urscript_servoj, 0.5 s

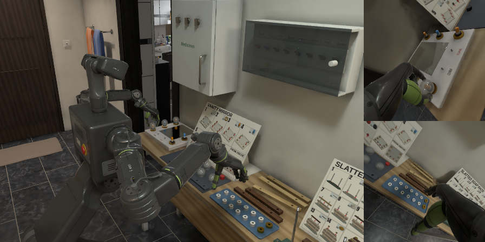R joints 92 112 -75 128 -91 68 -162, 321 -442 208, -1 0 -100, 100 -1 -1, 96, tips 15 -12 123, 21 106 124, 4 106 125, -13 107 122, -28 104 102. L joints 68 76 -74 78 108 -52 -38, 504 465 68, 0 1 -100, -85 52 0, 24, tips 15 -19 124, 15 -71 126, 7 -45 63, -10 -43 56, -22 -42 51. Torso joints 355. Base. Camera -329 -1118 831, 51 77 -38, 83 -56 0
servoj([1.5999, 1.9498, -1.3169, 2.2297, -1.5952, 1.1918, -2.8195]) # right
rq_move(0) # right
set_thumb([0.015, -0.012, 0.123]) # right
set_index([0.021, 0.106, 0.124]) # right
set_middle([0.004, 0.106, 0.125]) # right
set_ring([-0.013, 0.107, 0.122]) # right
set_little([-0.028, 0.104, 0.102]) # right
servoj([1.1810, 1.3186, -1.2974, 1.3617, 1.8778, -0.9061, -0.6652]) # left
rq_move(192) # left
set_thumb([0.015, -0.019, 0.124]) # left
set_index([0.015, -0.071, 0.126]) # left
set_middle([0.007, -0.045, 0.063]) # left
set_ring([-0.010, -0.043, 0.056]) # left
set_little([-0.022, -0.042, 0.051]) # left
set_torso([0.355])
set_base([0.000, 0.000, 0.0000])

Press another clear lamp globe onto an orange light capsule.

servoj([1.5998, 1.9510, -1.3176, 2.2301, -1.5950, 1.1908, -2.8203]) # right
servoj([1.2393, 1.3236, -1.3627, 1.3658, 1.8930, -0.9015, -0.6637]) # left
rq_move(232) # left
set_thumb([0.016, -0.031, 0.123]) # left
set_index([0.016, -0.059, 0.123]) # left
set_little([-0.021, -0.041, 0.051]) # left
